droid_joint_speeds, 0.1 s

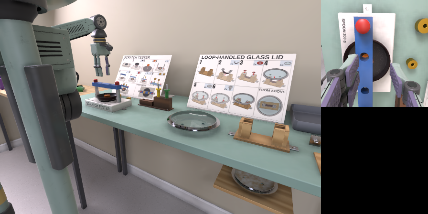R joints -71 112 71 87 68 108 81, 686 197 181, 1 0 -100, 97 -24 1, 44. Torso joints 613. Base. Camera -67 -413 274, 89 33 -31, 34 -94 -2

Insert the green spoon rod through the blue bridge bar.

[0.27, 0.09, -0.03, 0.24, -0.16, -0.09, -0.54, 0.64, 0.000, 0.000, 0.000, 0.00]
